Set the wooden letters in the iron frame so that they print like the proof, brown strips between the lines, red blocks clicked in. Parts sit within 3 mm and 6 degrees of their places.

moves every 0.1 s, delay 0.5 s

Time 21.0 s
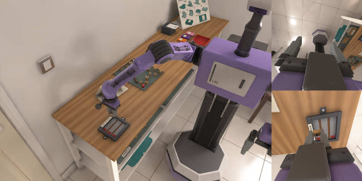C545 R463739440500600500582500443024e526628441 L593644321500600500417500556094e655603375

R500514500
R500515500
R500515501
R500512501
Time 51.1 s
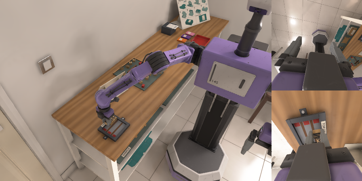C545 R454744428500600500418499558024e522641438 L593643321500600500417500556094e655603375

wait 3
R500502500
R500506500
R501511500
R501514500
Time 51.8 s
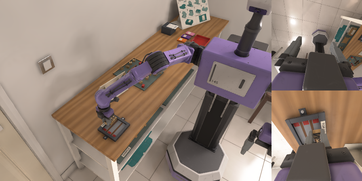C545 R454745428500600500418500558024e522641438 L592644321500600500417500556094e655603375

R500516500
R500516501
R500512501
R500508501
R500504502
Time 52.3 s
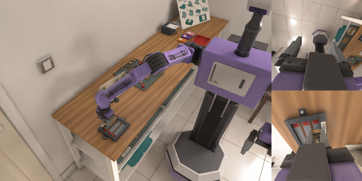C545 R454747428500600500418500558024e522642438 L592644321500600500417500556094e655603375

R500502503
hold
hold
R500500502
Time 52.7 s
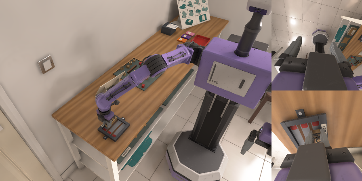C545 R454752429500600500418500558024e520645438 L592644321500600500417500556094e655603375

hold
R500500502500500500500
hold
hold
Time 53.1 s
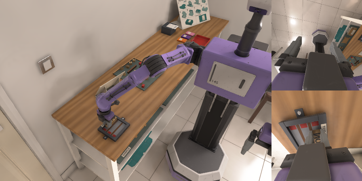C545 R454752429500600500418500558024e520646439 L593644321500600500417500556094e655603375

R500500501500500500510
R500500500500500500503
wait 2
R500495499e503499497
R500489500
R501475501500501500500
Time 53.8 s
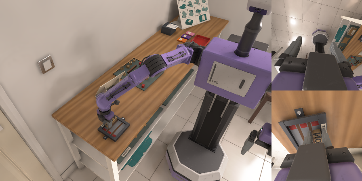C545 R454752429500600500418500558034e520645439 L593644321500600500417500556094e655603375

R502463503500503500500
R504456511500511500500
R508453521500520500504
R512451535500533499500e518460504
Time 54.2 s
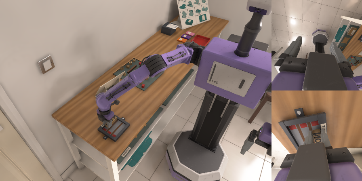C545 R454752429500600500418500558027e520646439 L592644321500600500417500556094e655603375

R516449546500543499500
R519448555500550499500
R522448561500554499500
R524451566500555499500e522465511
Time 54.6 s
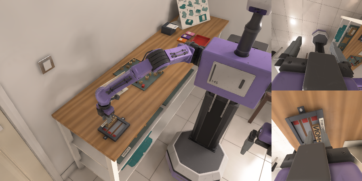C545 R455740431499600500423500563027e523638438 L592644321500600500417500556094e655603375

R524456569501556499500e520471510
R525462572501556499500e516476510
R526468574501556499500e511480512
R527476577500556500500e504485514
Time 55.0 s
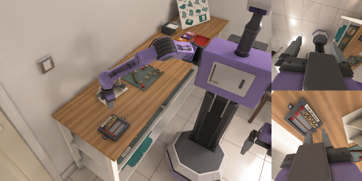C545 R460723446500600499461500592031e529624441 L592644321500600500417500556094e655603375

R528484579500556500500e497490515
R528494580500556500500e488496518
R528502581500556499500e480501521
R527512580501556499500e472506525
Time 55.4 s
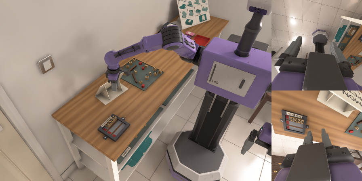C545 R468708469500600500524501597031e536612445 L593643321500600500417500556094e655603375

R527520579501556499500e466511530
R526529577501556499500e462516535
R526536575501556499500e460521541
R525542572501556500500e460525546
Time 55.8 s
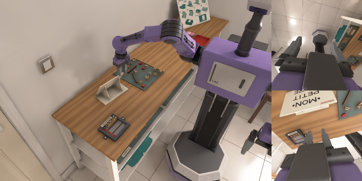C545 R477703495499600499578501563031e536608450 L593644321500600500417500556094e655603375

R524547569501556500500e461530551
R523551566501556500500
R521555562501554500500
R518559554501549500500
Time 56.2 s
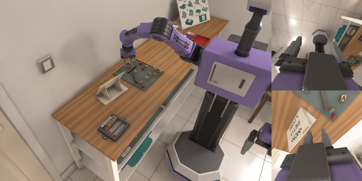C545 R486710521500600499600500504031e526610460 L592644321500600500417500556094e655603375

R515559544501541500500
R511546531501529500500
R507529519502518500500
R503514509
